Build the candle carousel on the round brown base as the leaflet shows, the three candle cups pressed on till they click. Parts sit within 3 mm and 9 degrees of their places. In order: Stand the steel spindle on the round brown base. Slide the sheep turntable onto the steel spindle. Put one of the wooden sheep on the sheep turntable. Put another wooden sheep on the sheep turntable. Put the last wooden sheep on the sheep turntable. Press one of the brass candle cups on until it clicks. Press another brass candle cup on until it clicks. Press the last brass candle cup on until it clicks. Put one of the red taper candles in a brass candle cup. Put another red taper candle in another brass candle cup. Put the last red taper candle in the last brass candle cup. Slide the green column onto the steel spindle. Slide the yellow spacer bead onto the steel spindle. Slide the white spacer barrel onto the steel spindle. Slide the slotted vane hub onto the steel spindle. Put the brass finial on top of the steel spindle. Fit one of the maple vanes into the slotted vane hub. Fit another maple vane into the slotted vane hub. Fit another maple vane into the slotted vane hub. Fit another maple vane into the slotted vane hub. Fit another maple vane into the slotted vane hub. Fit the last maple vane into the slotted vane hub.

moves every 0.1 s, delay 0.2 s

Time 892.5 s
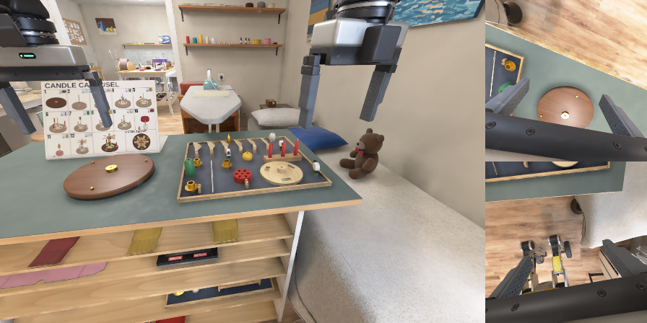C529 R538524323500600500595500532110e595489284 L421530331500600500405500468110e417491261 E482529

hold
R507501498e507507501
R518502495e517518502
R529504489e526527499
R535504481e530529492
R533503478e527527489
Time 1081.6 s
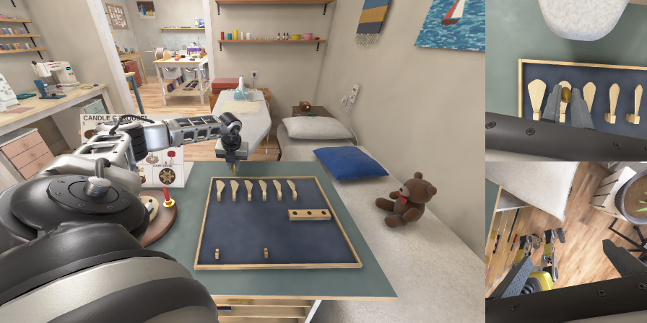C534 R603524208500600500565500424110e593503145 L486609398505596526598500479015e429543334 E550534

L457479478499519500500
L457478479499519499500
L456477479500519499500e474466467
L457476479500518500500e476473465
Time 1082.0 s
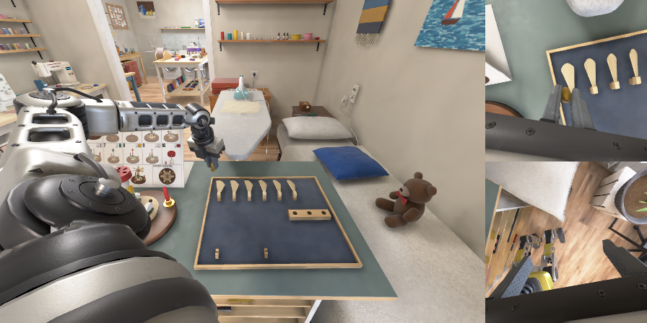C534 R603524208500600500565500424110e593503145 L470601389511597524590501457015e417530325 E550534

L458475479500518500500e479479465
L458474480499518500500e482483465
L458474479499518500500e484488466
L457475479499518501500e485493466
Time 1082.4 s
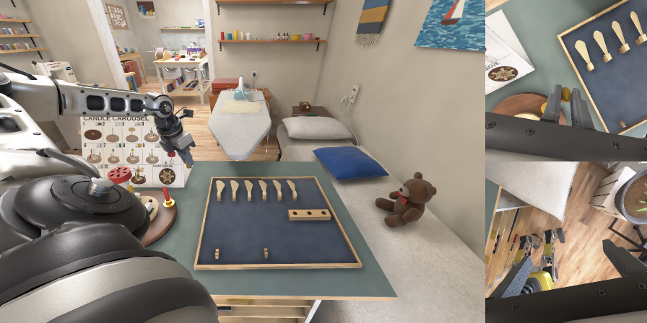C534 R603524208500600500565500424110e593503145 L450589379518596520573500431015e405515306 E550534

L457477479500518500500
L457479479500518500500
L456482479500519500500
L456485478500519501500
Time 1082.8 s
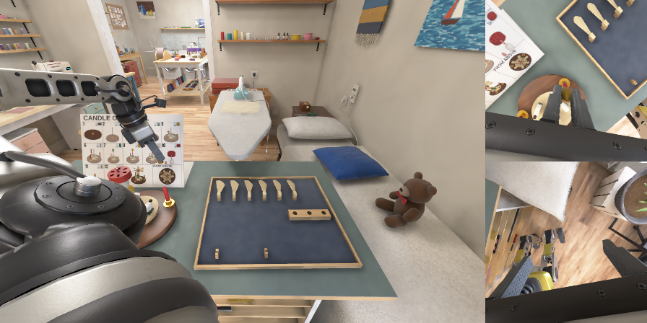C534 R603524208500600500565500424110e593503145 L434580371522596515555500417015e400513295 E550534

L457488478499518501500
L459490479499517500500
L468499484500514500500
L479508490500510501500
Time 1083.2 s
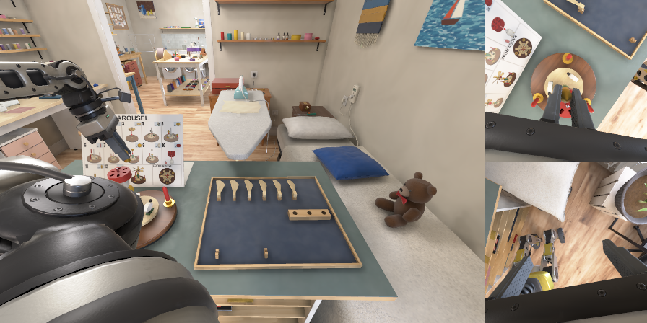C534 R603524208500600500565500424110e593503145 L413572360525597507528500404015e397514283 E550534

L490508496
L497504499500501500500
hold
hold
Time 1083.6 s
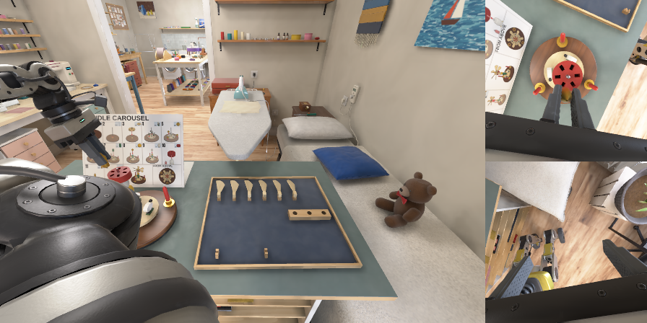C534 R603524208500600500565500424110e593503145 L405574356525597504516500401015e396516282 E550534

L506500501
L512501502
L515502502e500502502
L514502501e499504502
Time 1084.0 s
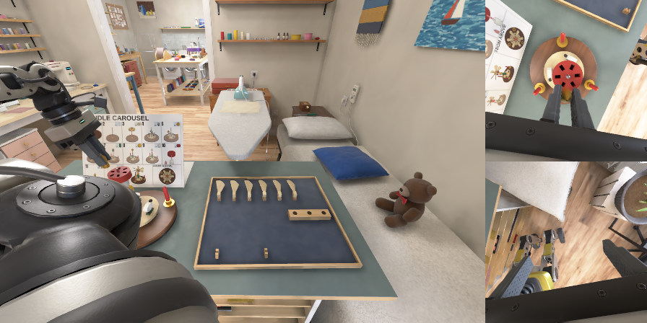C534 R603524208500600500565500424110e593503145 L407574356526597504516500401015e396515282 E550534

L509503501e500501503
L503505501e500500502
L500506500e500501501
L500506500e500501502
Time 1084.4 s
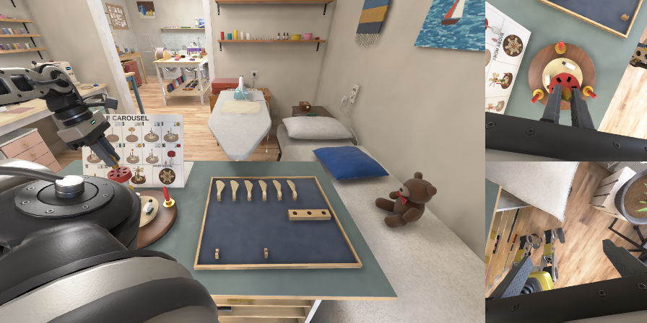C534 R603524208500600500565500424110e593503145 L411576357526597504516500401015e396516283 E550534

Le500501501
hold
hold
hold
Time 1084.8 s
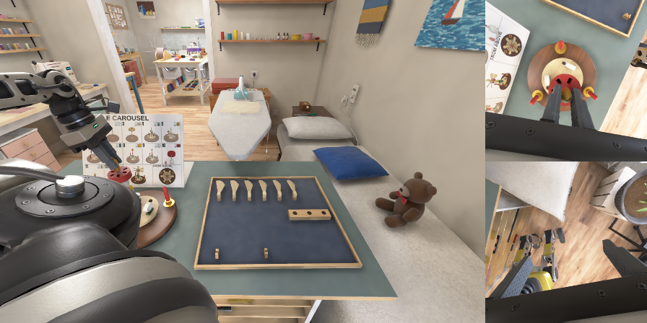C534 R603524208500600500565500424110e593503145 L411578357526597504516500401015e396517283 E550534

hold
L500502500
L501504500500500500514
hold
hold
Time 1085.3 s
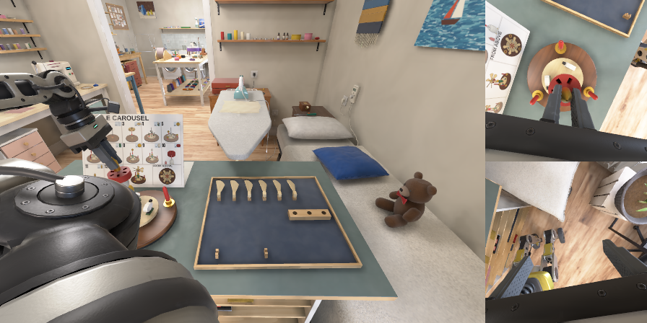C534 R603524208500600500565500424110e593503145 L411578357526597504516500401029e396517283 E550534

hold
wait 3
L500488500
L501476500
L509472502
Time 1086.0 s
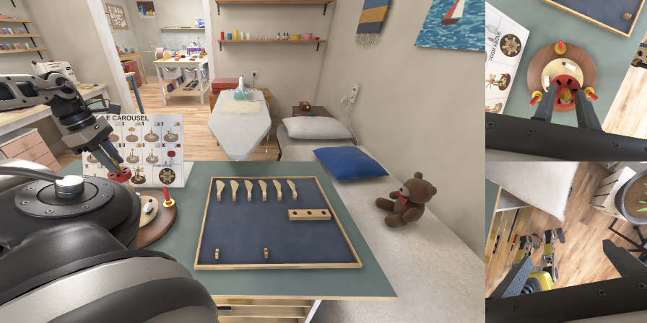C534 R603524208500600500565500424110e593503145 L412578357526597504516500401029e396516283 E550534

L519476505499500500497
L533489509
L544502512
L549508514e505503522
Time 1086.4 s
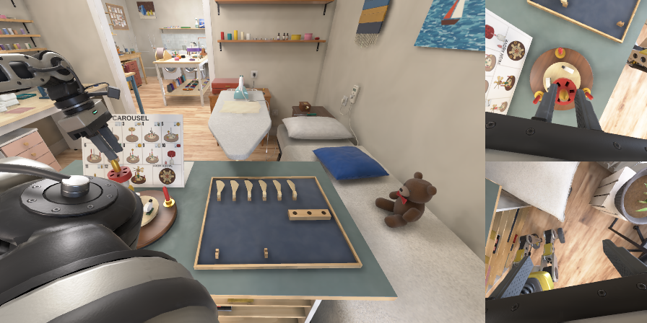C534 R603524208500600500565500424110e593503145 L417567358526597504516500401026e398513285 E550534

L550509514501500500500e506505524
L550509513
L550510513500500500497
L550510514
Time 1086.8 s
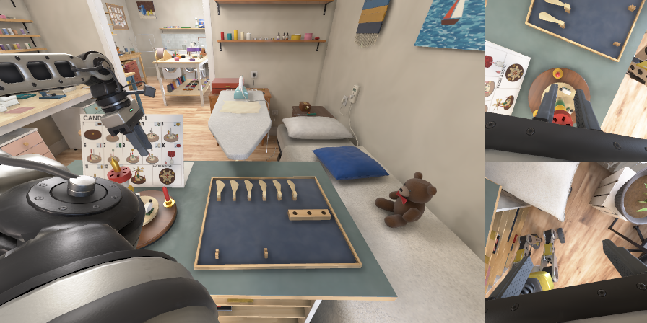C534 R603524208500600500565500424110e593503145 L435570364525597504516500401026e399513293 E550534

L549510514
L549509513
L550510513
L550510513
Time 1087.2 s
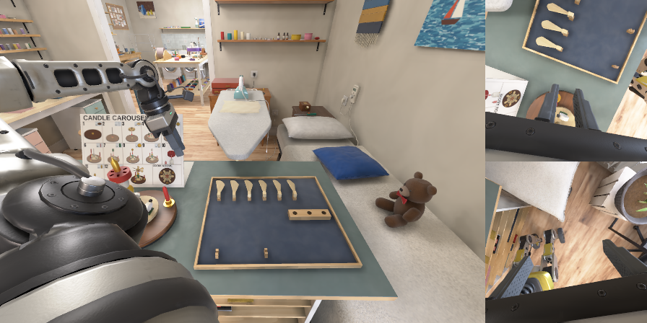C534 R603524208500600500565500424110e593503145 L459575370525597503516499401023e407518310 E550534

L549510513
L549509514
L549509514
L549510513
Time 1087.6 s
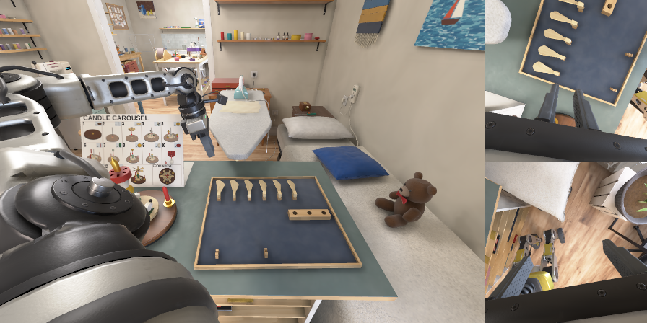C534 R603524208500600500565500424110e593503145 L481579376525597503516499401023e417529325 E550534

L548509513e539530524
L542508511e536521518
L532505508e530515513
L517504504
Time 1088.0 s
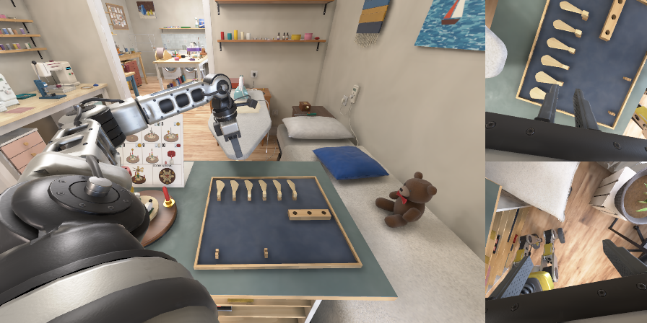C534 R603524208500600500565500424110e593503145 L499583381525597503516499401023e430541334 E550534

L506501502
hold
hold
hold
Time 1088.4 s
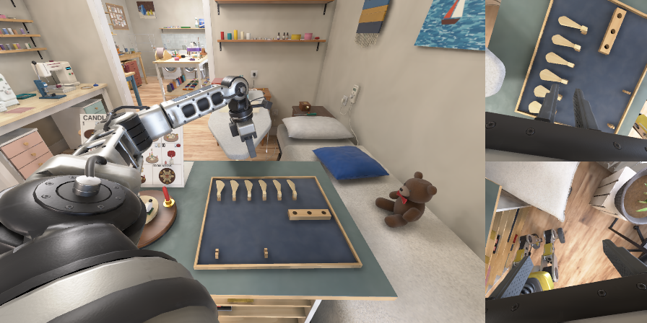C534 R603524208500600500565500424110e593503145 L508584384525597504516500401023e439545338 E550534

L500500499500500499500
L503500497499500498500
L507500495498500497500
L511500493497500495500
L515499491495499493500e500498500
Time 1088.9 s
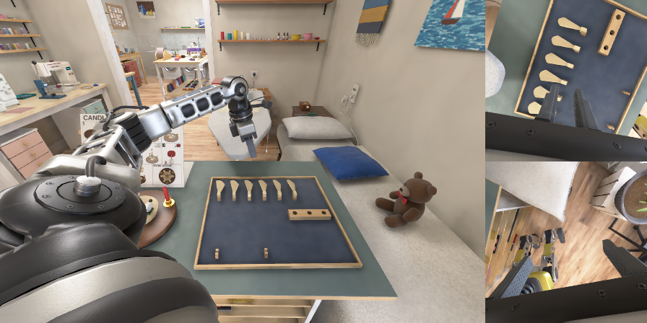C534 R603524208500600500565500424110e593503145 L509584383527596503516498401023e438545338 E550534

L518498489494498491500e499497500
L521497487493498490500e500499500
L524496484491498489500e502500501
L527494482489497487500e501497501
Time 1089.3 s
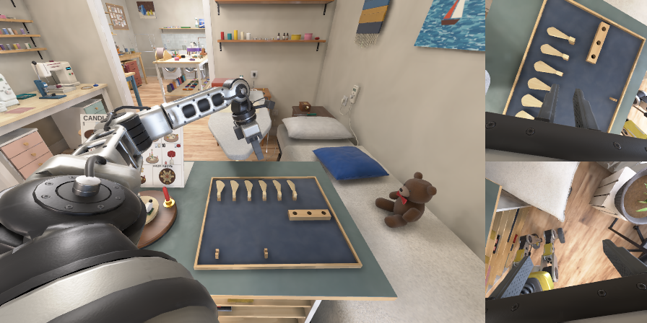C534 R603524208500600500565500424110e593503145 L515584380536593498517491402023e438545338 E550534

L528491481487495486500e499496500
L529488481486493485500e499497500
L530486481484492484500e500500500
L530483482482491484500e500500500
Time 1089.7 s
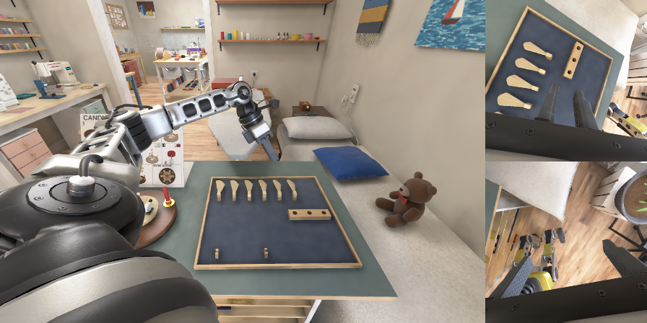C534 R603524208500600500565500424110e593503145 L527581371555582485519470407023e438544338 E550534

L530480483479490484500e501497501
L529477486477488484500e501497501
L527476491475485484500e499497500
L524474495472483485500e497497499
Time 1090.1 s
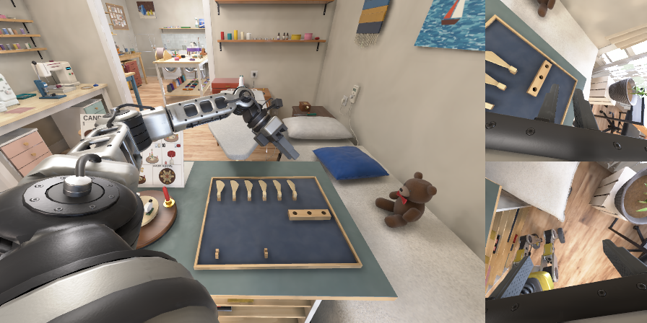C534 R603524208500600500565500424110e593503145 L539574365573563475521444420023e439543339 E550534

L521473501470482487500e497497499
L517473505467481488500e497498499
L512474509463480489500e494496498
L507477514460479491500e492496497
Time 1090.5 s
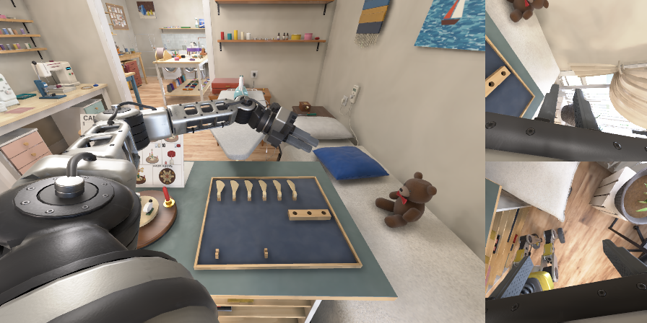C534 R603524208500600500565500424110e593503145 L551562363592531477520410460023e438542338 E550534

L503480517457478492500e492497497
L499486520455478493500e490496496
L494495522454479494500e492496497
L491504523452479495500e491497496
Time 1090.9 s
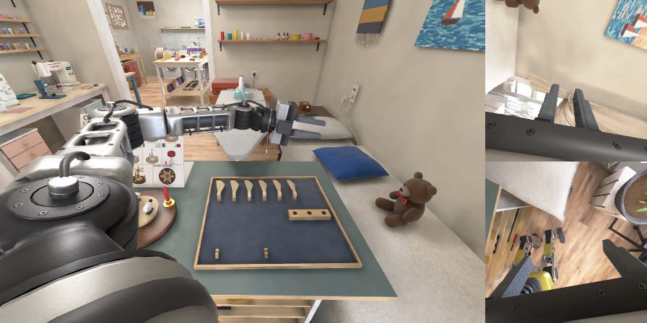C534 R603524208500600500565500424110e593503145 L553553369600509496509404525023e435540337 E550534

L489512524450478496500e491497496
L487519525449477497500
L485523528448476497500
L484527529447474497500
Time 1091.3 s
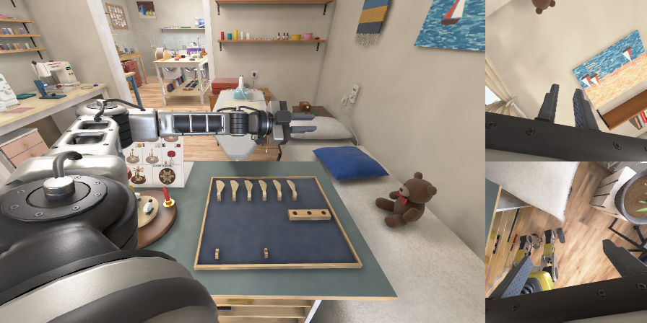C534 R603524208500600500565500424110e593503145 L549556379597508524485445582023e431539335 E550534

L484527530446471496500
L484529527445469496500
L484530521446469496500
L484530511450470498500
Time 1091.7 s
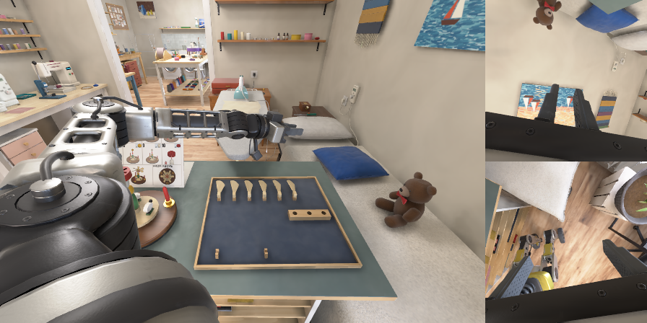C534 R603525208500600500565500424110e593503145 L542567392583531546447519583023e433538336 E550534

L483529502457473503500e511496506
L482525497466479509500e511493506
Re500501500 L480522494475486514500e511491505
L477519491482491517500e510493503
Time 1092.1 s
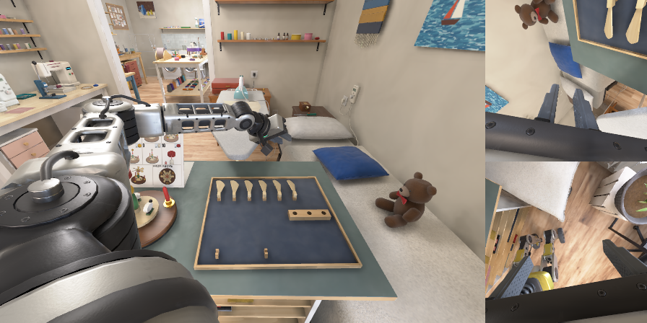C534 R603525208500600500565500424110e593503145 L536579396566560545425558531023e436538338 E550534

Re500500500 L475513491487495519500e509492503
L474509492490498519500e510490503
L475506492492500518500e509491503
L476503492492500517500e507493502
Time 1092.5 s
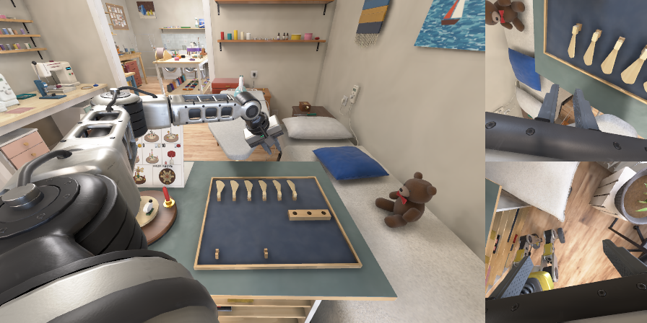C534 R603524208500600500565500424110e593503145 L525587392539587531409541501023e441533340 E550534

L477500492493500516500e506491501
L479498492493500514500e506490501
L481496492494500512500
L483496493495500510500
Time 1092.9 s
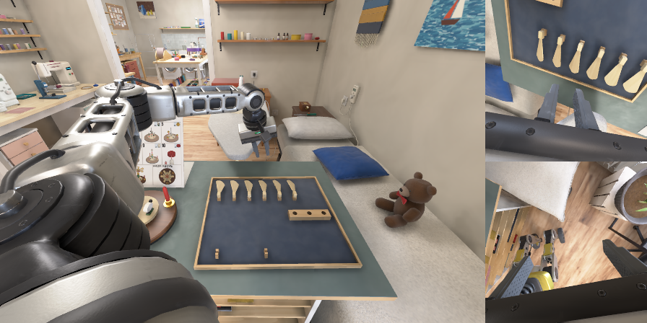C534 R603524208500600500565500424110e593503145 L516588389520596521402521498023e443530340 E550534

L486496495495500508500
L489496496496500507500
L492497496497500505500e502494500
L495498498498500503500
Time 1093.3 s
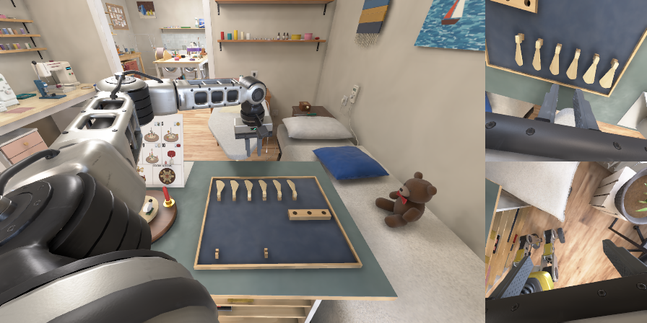C534 R603524208500600500565500424110e593503145 L508586385504599512400504497023e444528341 E550534

L497499499
hold
hold
hold
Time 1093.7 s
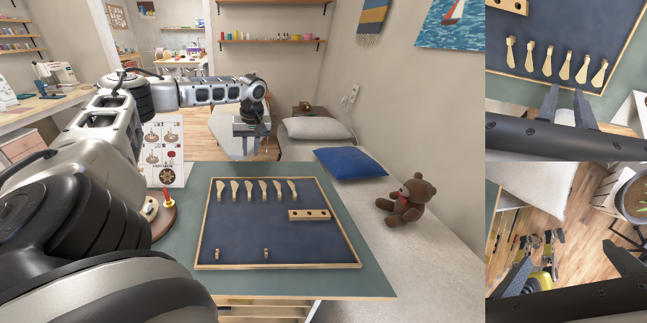C534 R603525208500600500565500424110e593503145 L506585384500600510400500497023e445527341 E550534

L491511500499500500504
L482524500497500500509
L474534500496500500500
L471538499496500500500
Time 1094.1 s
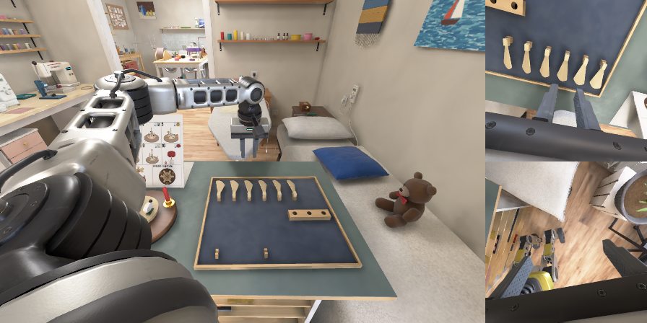C534 R603525208500600500565500424110e593503145 L502590384500600508400500497032e442529340 E550534

L469540499495500500500
L469540499495500500503
L469541499496500501500
L470540499496500501500
